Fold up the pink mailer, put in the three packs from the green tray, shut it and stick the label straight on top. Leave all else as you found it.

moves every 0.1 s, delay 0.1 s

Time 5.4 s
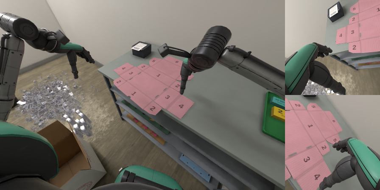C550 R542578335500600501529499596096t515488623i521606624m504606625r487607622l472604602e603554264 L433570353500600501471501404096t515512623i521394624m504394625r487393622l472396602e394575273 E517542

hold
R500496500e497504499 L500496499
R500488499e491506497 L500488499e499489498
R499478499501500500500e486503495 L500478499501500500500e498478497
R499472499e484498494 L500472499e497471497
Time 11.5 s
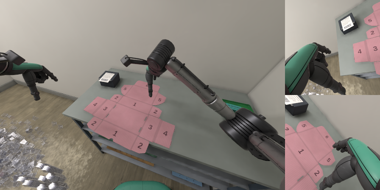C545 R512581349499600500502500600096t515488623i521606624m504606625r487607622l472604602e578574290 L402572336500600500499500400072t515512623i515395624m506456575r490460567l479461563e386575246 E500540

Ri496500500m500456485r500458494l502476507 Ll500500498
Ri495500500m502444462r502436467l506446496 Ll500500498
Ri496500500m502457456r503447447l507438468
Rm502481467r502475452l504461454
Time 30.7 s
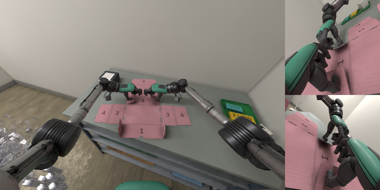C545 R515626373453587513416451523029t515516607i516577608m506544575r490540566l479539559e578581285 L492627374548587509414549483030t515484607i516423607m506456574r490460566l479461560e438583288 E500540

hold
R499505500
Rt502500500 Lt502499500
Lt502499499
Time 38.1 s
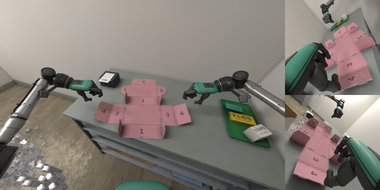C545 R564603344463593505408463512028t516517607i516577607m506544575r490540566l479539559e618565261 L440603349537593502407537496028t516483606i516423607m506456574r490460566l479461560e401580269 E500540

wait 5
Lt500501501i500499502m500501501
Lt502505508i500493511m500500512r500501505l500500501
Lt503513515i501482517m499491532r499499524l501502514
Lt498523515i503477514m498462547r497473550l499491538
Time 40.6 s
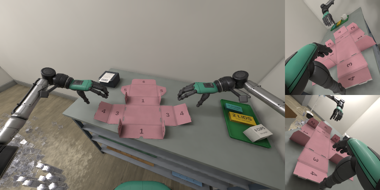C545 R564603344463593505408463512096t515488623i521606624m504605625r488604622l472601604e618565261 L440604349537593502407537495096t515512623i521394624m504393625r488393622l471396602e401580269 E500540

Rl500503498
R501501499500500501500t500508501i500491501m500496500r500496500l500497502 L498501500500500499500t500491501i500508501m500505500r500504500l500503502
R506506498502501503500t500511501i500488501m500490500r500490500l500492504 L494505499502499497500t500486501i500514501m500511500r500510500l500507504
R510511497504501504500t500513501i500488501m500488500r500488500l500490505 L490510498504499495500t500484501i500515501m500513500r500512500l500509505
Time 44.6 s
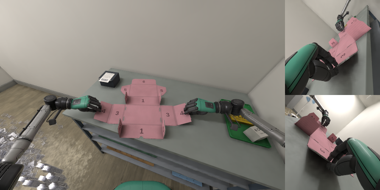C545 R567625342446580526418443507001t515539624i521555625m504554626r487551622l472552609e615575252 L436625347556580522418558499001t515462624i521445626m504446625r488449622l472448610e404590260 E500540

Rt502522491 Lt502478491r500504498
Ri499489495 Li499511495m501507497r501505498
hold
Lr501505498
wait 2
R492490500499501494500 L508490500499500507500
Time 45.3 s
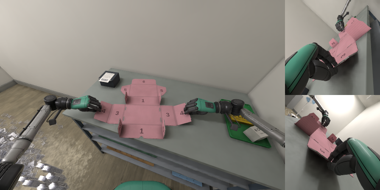C545 R567625342446580526419442507000t515540624i520555625m503554626r488551622l472552609e615576252 L436625347556580522418558499000t515461624i521446625m504446625r487449622l473449610e404590260 E500540

R483480501499501488500 L517479499499500513500
R477473501499500484500 L523472499500500516500
R477474500498500484500i500491497m501494497 L523474499500499515500i500508497r501506497
R478481500498500484500 L521481500499499516500
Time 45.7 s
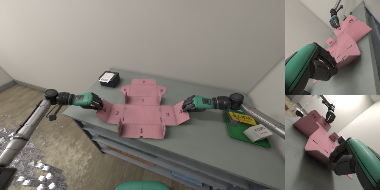C545 R561617342459588525410456507000t515540624i520553625m503554626r487553623l472552609e620568252 L442617346542588522410543499000t515461624i521448624m504447625r487448623l473449610e400588257 E500540

R479490501498500483500t503520492i500492497r501493496e503485512 L520490500499500517500
R480497501498500482500 L519496500500500517500r502508496
R481498501498500482500 L519499500499500518500
R480501500498500482500 L520501500499499518500i499506498
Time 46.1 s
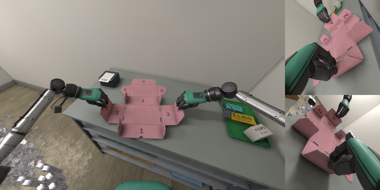C545 R554614342482596522402480508000t514540624i521553625m504554626r487554622l472552609e620563258 L449614346520596521402521499000t515461624i521448624m504447625r487447623l473449610e399585260 E500540

R479503501498501482500 L522503500499499518500t503479492
R477505501499501482500 L523505499500500518500
R476507501499500482500 L524507499500500518500t504479492r501509495
R474512501499500482500 L526512499500500518500m500505498
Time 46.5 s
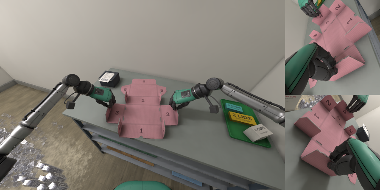C545 R548615342504598520400502509000t514540624i521553625m504554626r487555623l472552609e616564264 L456615346498598521400498499000t514461624i521449625m504447625r488446623l473449610e400583265 E500540

R474513501498501484500t504520492i500494497 L526513500500499516500
R481501501499501492500 L518501500500499508500i500505498
R490485501500501501500t505520492r502488494 L510485500500500499500m501506497
R494475500501500506500 L506475499500500494500
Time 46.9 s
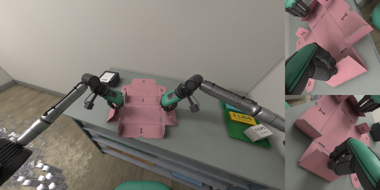C545 R540617343524595518403523509000t514540624i521553624m504554626r487557623l472552609e609566274 L464617345477595520403477499000t514462624i521448625m504446626r487444623l473449610e406583272 E500540

R493474499501500506500 L507473499500500493500r502512494
R490476500501500506500 L510475499500499494500
R490479500500501506500 L510478500500500494500
R504488500500501509500 L496489501500500491500t506479491
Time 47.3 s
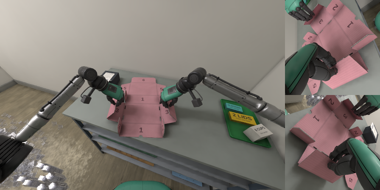C545 R537608343519596520402517509000t514540624i521553624m504554626r487557623l472552609e609564274 L466609346483596521401483499000t514462624i522448625m505446626r488444623l473449610e406582274 E500540

R521499499501500512500 L478500501501499487500
R533507498501500514500e524495469 L466507501500499486500
R535508498501501515500 L465507500500499485500
R535508499501501515500 L465507501500499485500
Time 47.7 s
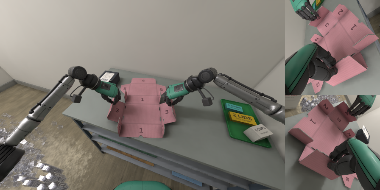C545 R543607342505598520400504508000t514540624i521553624m504554626r487556623l472552609e615563267 L461607345496598521400496499000t515461624i522448625m505447626r488444623l473449610e402582268 E500540

R532508499501501513500t504515495i499496499m500495498r501493497 L467508501501499487500t504485495i499504498m500505497r501507497
R522505500501501508500t501505499i500499500m500499500r500499499 L478505502501499492500t501495498i500501499m500501499r500502499
Rt499500500i500501500m500501500r500502501l500501500 L491502501t499500500i500499500m500499500r500498501l500499500
Rt499499500i500501500m500502500r500503501l500502500 Lt499501500i500498501m500498501r500496501l500498500
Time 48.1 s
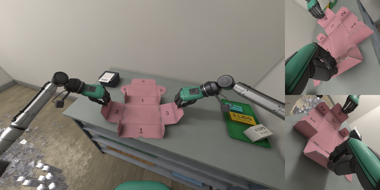C545 R554609342489597522401487509000t515539625i521553625m504554626r488553622l472552609e620562258 L449609346513597521401514499000t515461624i521448624m505447625r488447622l473449610e398583261 E500540

R500500500500500500500t500499500i500502500m500502500r500504501l500503500 L500500500500500500500t500501500m500497501r500496501l500497500
Rt500498499i500503500m500503500r500504500l500503500 Lt500502499i500497500m500497500r500496500l500497500
Rt500496499i500504500m500504500r500505500l500504500 Lt500504500i500495500m500494500r500494500l500494500
Ri500503500 Lt500504500i500495500m500495499r500496499l500493500
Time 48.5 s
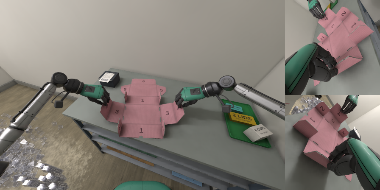C545 R555609342488597522401486509004t514537624i521556624m504557626r488558622l472555609e620562258 L449610346514597521401514499004t515464624i521445625m505444626r488442623l473446609e398583261 E500540

Rt500498500i500501500 Li500496500
Ri500499500 Ll500495500
Lm499500500r500501500
Lt500499500
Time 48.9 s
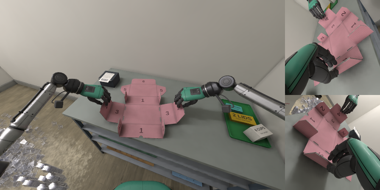C545 R555609342489597522401486509009t514534624i521557625m504559626r488561623l472557609e620562258 L449610346513597521401514499012t515467624i521441625m505439625r488438622l473439609e398583261 E500540

hold
Li500499500
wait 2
R503479499500500498500t500495500i500506500m500506500r500505499l500507500 L497479500500500502500t500506500i500494500m500494500r499494500l500494500
R503462502499500496500t501494500i500509501m500507500r500506499 L497462502499501504500
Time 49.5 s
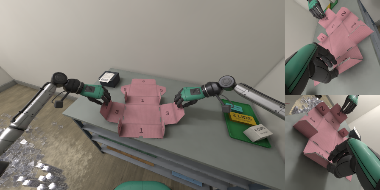C545 R555607342489597522401487509011t514533624i521557624m504560626r488562622l472558609e621561258 L449608346513597521401513499014t515468624i521439625m504439625r488438622l473437609e397582261 E500540

R490466514498497495500l500507500 L511466513498503505500
R472488526495494495500t501497500l500507500 L529488524496506505500
R461501536494493495500i500502500 L541501533494507506500
R459504539494493495500 L544504535494507506500
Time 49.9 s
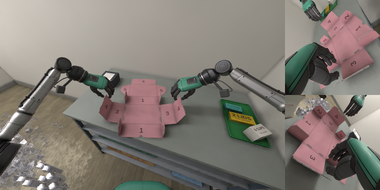C545 R549599349494598517400493504023t515528624i521565625m504566626r488567622l472567609e616561267 L455599353508598517400507504024t514473624i521434625m504434625r487434622l473432609e401579272 E500540

R458504537495492495500e450497551 L545503533495507506500
R461505533495493495500 L542505530496507506500
R473519523497495496500 L528519522498505504500
R487534513 L514534512499503502500
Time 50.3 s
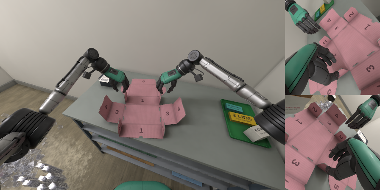C545 R532603363500600508400500494023t515528624i521566625m504566626r488567622l472569609e592562290 L473603366500600509401499513024t514473624i521434625m504433625r487433622l473432609e423571292 E500540

R497530505 L503530504
L501513501
R501501500501500500500
hold
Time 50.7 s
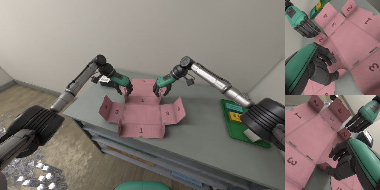C545 R531610365500600508400501493023t515528624i521566625m504566626r488567622l472569609e589564290 L474611367500600508401499514024t514473624i521434625m504433625r487433622l473432609e426573292 E500540

hold
R499509501t500502500i500499500m500498499r500498500l501498500 L500508502t501499500i500499500m500501500r500502500l500502500
R498518503t501508499i500497500m500497499 L500517503t501493499i499502500m500502500
R498523504t500502500i500499500m500499500r500498500 L501523504t500498500i500501500l500501500
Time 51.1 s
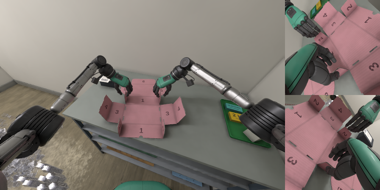C545 R531614366500600509400501493020t515530624i521565625m504565625r488566622l473568609e588565291 L474614368500600509401499514022t515471624i521434625m504434625r487435622l473433609e426573292 E500540

R498521505t500507498i500496499m500498499l500499500 L501521503t500495499m500502499
R498514502t499497500i500500501m500500501 L501513502t501489497i500505499m500504499
Ri500501500 L500505500t500502500i500501500m501500500
Ri500501500m500501500
